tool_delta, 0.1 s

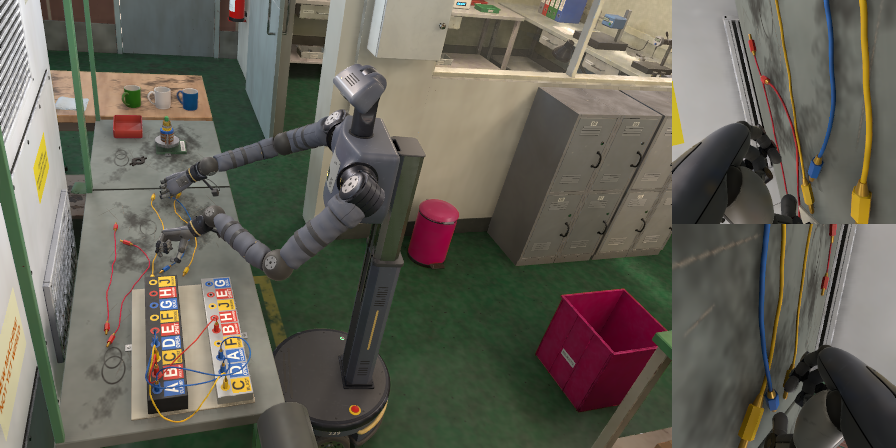R -507 1225 1914, -60 64 48, -55 10 -83, 14, tips 17 26 106, 17 66 107, 6 44 74, -10 40 66, -22 39 60. L -401 1198 1460, -33 64 -69, 86 -10 -50, 23, tips 16 -21 106, 17 -73 108, 7 -43 74, -10 -40 66, -21 -39 59. Base. Camera 1237, 8 55 83, 99 -14 0

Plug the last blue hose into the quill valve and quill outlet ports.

R505500505500500500498t500501500i500498500m500500500r500500500l500500500 L500500500500500500501t500500500i499500500m500500500r500500500l500500500 B500500500
